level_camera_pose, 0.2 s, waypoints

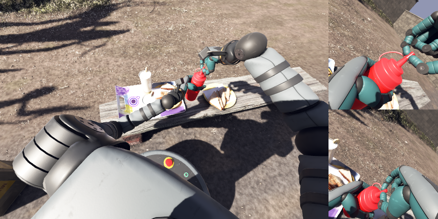R 170 328 397, -5 99 16, -14 -16 98, 0, tips 16 37 107, 19 54 111, 6 45 62, -10 43 56, -22 41 51. L 191 411 401, 97 19 14, 14 0 -99, 25, tips 19 -22 122, 20 -65 124, 5 -60 124, -13 -67 121, -28 -89 109. Camera 785, 0 86 51, 100 0 0
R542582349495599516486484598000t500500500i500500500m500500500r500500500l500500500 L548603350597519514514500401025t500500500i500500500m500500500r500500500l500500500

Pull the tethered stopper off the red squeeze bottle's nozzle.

R543583349495599515486485598000t504515490i503486487m500499503r500500502l501499500 L548602350597519514515500401010t502466489i500521493m500508496r501503499l501501500
